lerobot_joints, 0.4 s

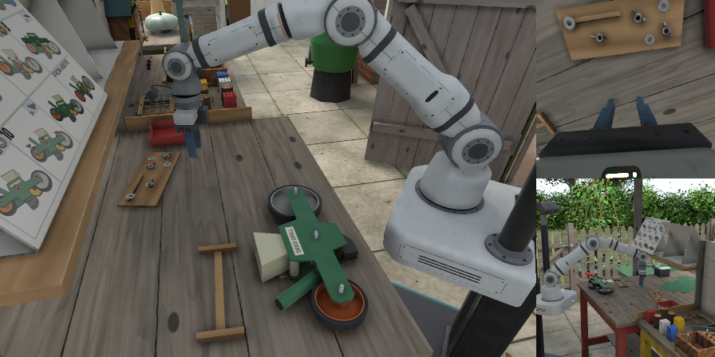R joints -24 45 67 0 69 -3, 668 266 104, -1 0 -100, 44 -90 0, 38. Torso joints 453. Base. Camera 101 865 568, 41 -71 -57, -87 -50 0
{"j1.pos": -23.6, "j2.pos": 45.0, "j3.pos": 66.7, "j4.pos": 0.1, "j5.pos": 69.1, "j6.pos": -2.6, "grip.pos": 35, "t1.pos": 452.9, "forward.pos": 0.0, "left.pos": 0.0, "turn_left.pos": 0.0}

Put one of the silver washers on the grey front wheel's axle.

{"j1.pos": -20.7, "j2.pos": 50.3, "j3.pos": 56.8, "j4.pos": 1.4, "j5.pos": 68.3, "j6.pos": -18.8, "grip.pos": 35, "t1.pos": 452.9, "forward.pos": 0.0, "left.pos": 0.0, "turn_left.pos": 0.0}
